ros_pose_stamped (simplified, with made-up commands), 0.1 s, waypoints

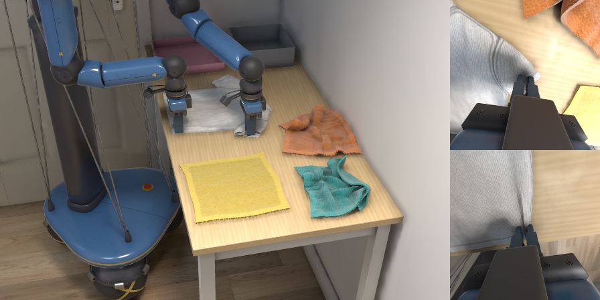R 357 -95 14, 0 0 -100, 53 -85 0, 12. L 582 -32 15, 0 0 -100, 53 -85 0, 10. Base. Camera 1038 -1524 1093, -27 75 -60, 94 34 0
right_pose: {position: {x: 0.3574, y: -0.0955, z: 0.0144}, orientation: {x: 0.961, y: 0.275, z: 0.002, w: 0.001}}
right_gripper: {position: 0.0117}
left_pose: {position: {x: 0.5822, y: -0.0321, z: 0.0145}, orientation: {x: 0.962, y: 0.274, z: 0.002, w: 0.002}}
left_gripper: {position: 0.0099}
base: {forward: 0.0000, left: 0.0000, turn_left: 0.000}

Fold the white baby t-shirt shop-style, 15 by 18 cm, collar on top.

right_pose: {position: {x: 0.3584, y: -0.0968, z: 0.0123}, orientation: {x: 0.962, y: 0.272, z: 0.001, w: -0.001}}
right_gripper: {position: 0.0051}
left_pose: {position: {x: 0.5819, y: -0.0314, z: 0.0119}, orientation: {x: 0.963, y: 0.271, z: 0.000, w: -0.001}}
left_gripper: {position: 0.0068}
base: {forward: 0.0006, left: -0.0005, turn_left: -0.001}
